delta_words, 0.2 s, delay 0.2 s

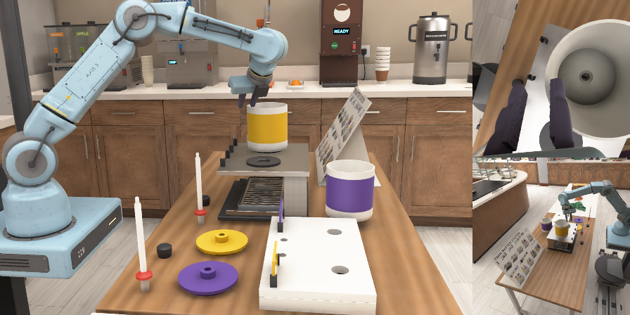R 36 192 1287, -23 80 55, 93 1 37, 26. Base. Camera 477, -1 26 96, 100 3 0

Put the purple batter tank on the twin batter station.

R right 59 up 19 near 54 tipnear 5 cw 13 tipright 1 B500500500
